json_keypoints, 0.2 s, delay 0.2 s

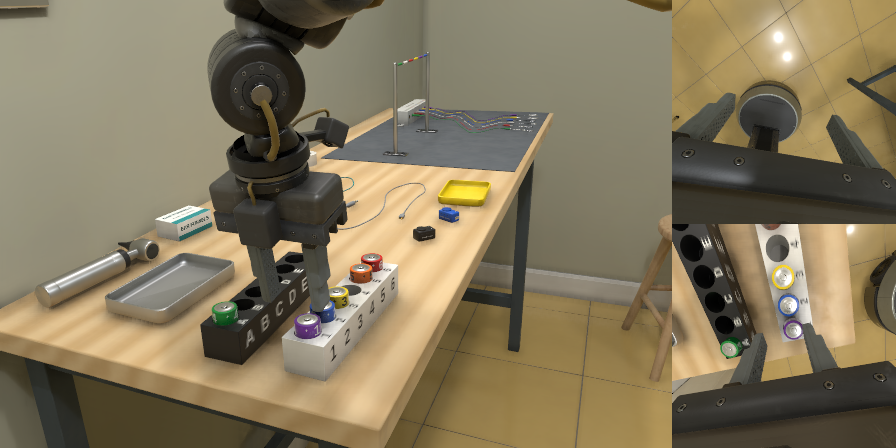R 446 -664 82, -13 -12 -98, -69 72 0, 44. L 527 -7 218, 0 0 -100, 0 -100 0, 110. Camera 581 -164 342, -32 -88 -35, -93 36 -4
{"right": {"points": [460.8, -649.1, 199.7, 467.7, -686.8, 81.6, 423.5, -640.5, 81.6]}, "left": {"points": [527.0, -7.4, 338.2, 526.9, -72.4, 218.3, 526.9, 57.6, 218.2]}}

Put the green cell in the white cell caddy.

{"right": {"points": [515.1, -695.9, 202.5, 522.7, -733.2, 84.3, 476.9, -688.4, 84.5]}, "left": {"points": [527.2, -8.2, 338.1, 527.2, -73.2, 218.1, 527.2, 56.8, 218.1]}}
